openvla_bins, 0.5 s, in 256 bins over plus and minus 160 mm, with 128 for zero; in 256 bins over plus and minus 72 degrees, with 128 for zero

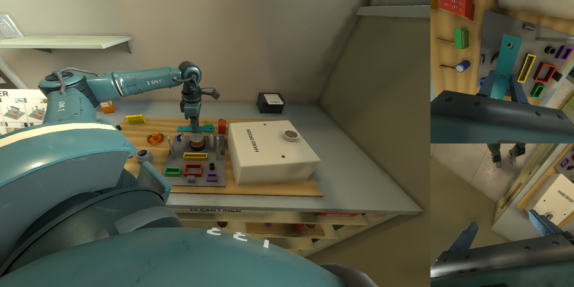R 347 -26 102, 0 73 68, -74 -46 49, 110. L -81 -68 594, 0 73 68, -2 68 -73, 32. Base. Head 42 43. Camera 485, 0 -73 -68

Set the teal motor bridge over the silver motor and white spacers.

128 128 128 128 128 128 255 128 139 138 129 129 129 54 128 128 128 128 128
